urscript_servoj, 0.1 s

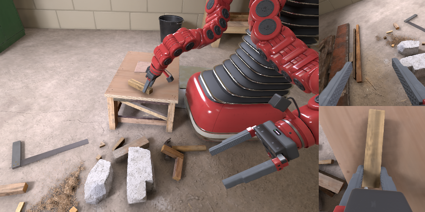R joints -15 7 -22 17 -62 -30 69, 524 47 264, 29 -26 -92, -66 -75 0, 31. L joints 57 10 27 18 -81 28 -77, 388 654 474, 84 7 -54, -4 -98 -19, 80. Torso joints 244. Camera 559 871 823, -10 -77 -63, -99 9 5
servoj([-0.2578, 0.1285, -0.3842, 0.3024, -1.0821, -0.5160, 1.2104]) # right
rq_move(156) # right
servoj([0.9988, 0.1774, 0.4678, 0.3059, -1.4063, 0.4807, -1.3448]) # left
rq_move(0) # left
set_torso([0.244])

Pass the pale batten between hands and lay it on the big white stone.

servoj([-0.2607, 0.1283, -0.3870, 0.3072, -1.0842, -0.5197, 1.1977]) # right
rq_move(186) # right
